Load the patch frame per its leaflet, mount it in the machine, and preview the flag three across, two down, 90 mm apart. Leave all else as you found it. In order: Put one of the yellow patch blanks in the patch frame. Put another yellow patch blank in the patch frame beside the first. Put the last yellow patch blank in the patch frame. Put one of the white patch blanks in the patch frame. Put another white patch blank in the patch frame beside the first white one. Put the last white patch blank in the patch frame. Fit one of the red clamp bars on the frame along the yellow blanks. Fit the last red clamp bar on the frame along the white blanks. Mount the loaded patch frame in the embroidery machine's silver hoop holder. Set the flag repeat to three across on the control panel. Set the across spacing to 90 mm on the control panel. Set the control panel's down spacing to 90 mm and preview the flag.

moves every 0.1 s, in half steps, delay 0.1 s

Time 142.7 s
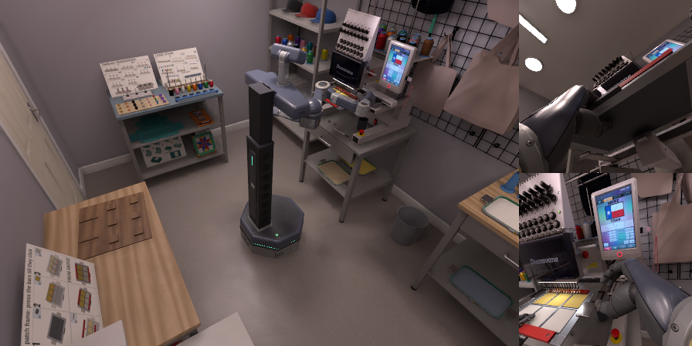C541 R663709670492550586583455533032t515523624i524571625m506570625r490540566l478539560e600698673 L627741738586482549517598506001t515464625i521448625m504448623r487448622l473440609e515766743

L500494498
Lt504478492m500504498l499500500
L498496498
hold
hold
hold
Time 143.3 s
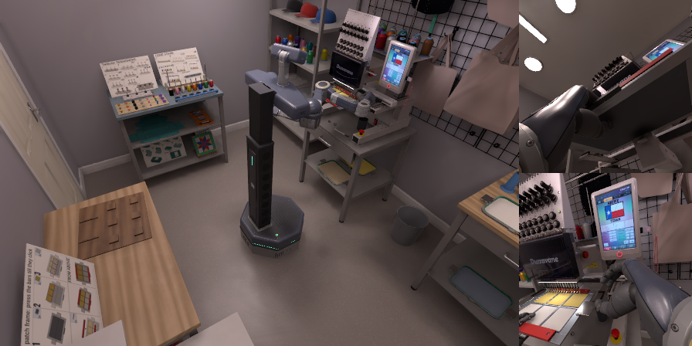C541 R663709670492550586583455533032t515523624i524571625m506570625r490540566l478539560e600698673 L627741738586482549517598506001t515464625i521448625m504448623r487448622l472440609e516766744

L504498502502498498500
L510498506
L521496513
L531496517e534494510
L535498518i500504499l501501500e538492510
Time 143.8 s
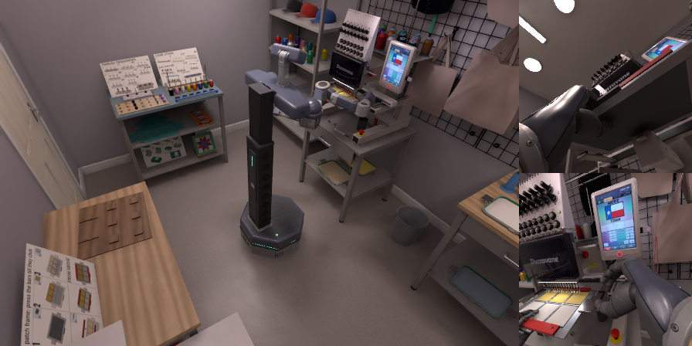C541 R663709670492550586583455533032t515523624i524571625m506570625r490540566l478539560e600698673 L632741742585482549517598507001t515464625i521448625m504448623r487448622l472440609e520766744

L535496518e538492506
L533496518e536492506
L531496515e536492506
L522496511
L512496505
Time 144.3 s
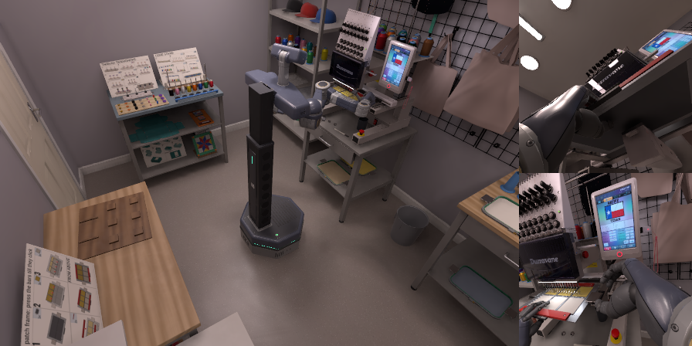C541 R664709670492550586583455533032t515523624i524571625m506570625r490540566l478539560e600698673 L641741747585482549517598507001t515464625i521447625m504448623r487448622l473440609e529764746

L504500500
L500502498
L498504498
L498504498
L500502500
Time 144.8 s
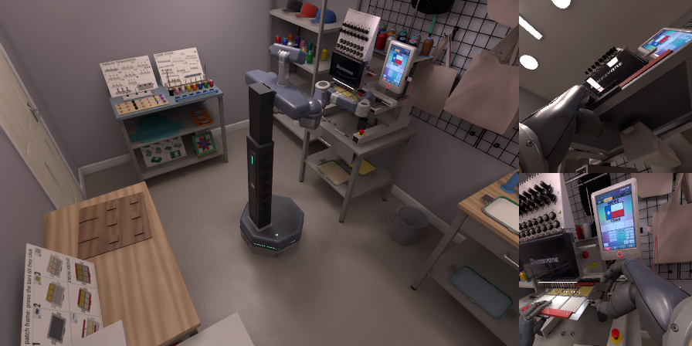C541 R663709670492550586583455533032t515523624i524571625m506570625r490540566l478539560e600698673 L642743747585482549517598507001t515463625i521447625m504448623r487448622l473440609e530764745

L502502500
L502502500
L502502500500500498500
L504502502
hold
